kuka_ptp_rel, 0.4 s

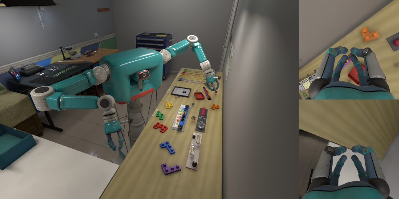R joints 35 88 -35 130 -118 77 -50, 423 -404 168, 45 -13 -88, 20 -95 24, 22, tips 0 -18 123, 17 0 123, 0 17 123, -18 0 123. L joints 41 105 -59 124 -119 57 -4, 393 523 136, 40 27 -88, 60 -80 2, 15, tips 0 14 123, 14 0 123, 0 -15 123, -14 0 123. Torso joints 469. Base. Camera 929 -627 745, -65 55 -52, 65 76 -2

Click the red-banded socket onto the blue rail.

R: PTP_REL {A1 0.49, A2 -0.75, A3 -0.27, A4 -0.49, A5 -0.19, A6 0.49, A7 -0.17}
R: GRIP(22.2)
L: PTP_REL {A1 -0.01, A2 0.01, A3 0.00, A4 -0.09, A5 0.11, A6 -0.02, A7 -0.14}
L: GRIP(14.9)
SET_base({forward -7.8, left -5.9, turn_left 9.42})
